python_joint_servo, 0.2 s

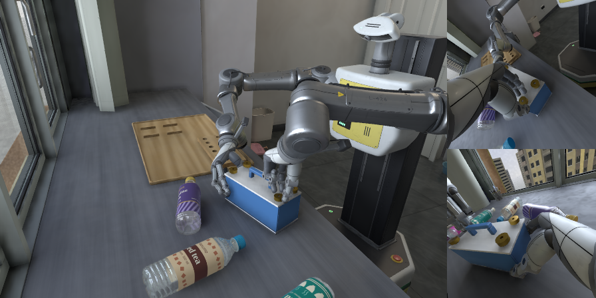R joints 79 49 -92 103 25 -12 132, 674 61 40, -16 80 -58, 98 19 0, 85, tips 10 1 134, 26 105 137, 8 99 136, -11 46 60. L joints 94 62 -79 79 138 -80 -70, 662 235 115, 0 1 -100, 26 97 1, 28, tips 15 -28 134, 25 -70 135, 6 -74 135, -11 -45 68. Torso joints 482. Base. Camera 1075 703 521, -43 -79 -43, -88 48 0
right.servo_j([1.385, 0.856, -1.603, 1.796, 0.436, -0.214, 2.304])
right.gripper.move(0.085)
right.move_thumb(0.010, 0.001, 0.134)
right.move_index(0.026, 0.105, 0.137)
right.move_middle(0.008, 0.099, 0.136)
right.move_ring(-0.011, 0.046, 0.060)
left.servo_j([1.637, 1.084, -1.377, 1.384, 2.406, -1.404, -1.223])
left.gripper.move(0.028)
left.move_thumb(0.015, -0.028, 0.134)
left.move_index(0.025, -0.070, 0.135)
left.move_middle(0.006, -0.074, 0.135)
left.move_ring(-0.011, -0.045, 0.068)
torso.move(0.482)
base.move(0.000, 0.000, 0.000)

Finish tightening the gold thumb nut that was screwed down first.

right.servo_j([1.395, 0.856, -1.611, 1.795, 0.441, -0.204, 2.299])
right.gripper.move(0.070)
right.move_thumb(0.001, 0.033, 0.132)
right.move_index(0.027, 0.100, 0.138)
right.move_middle(0.008, 0.078, 0.134)
left.servo_j([1.632, 1.104, -1.391, 1.413, 2.406, -1.349, -1.191])
left.gripper.move(0.029)
left.move_index(0.026, -0.072, 0.135)
left.move_middle(0.007, -0.073, 0.135)
left.move_ring(-0.011, -0.044, 0.072)
torso.move(0.481)
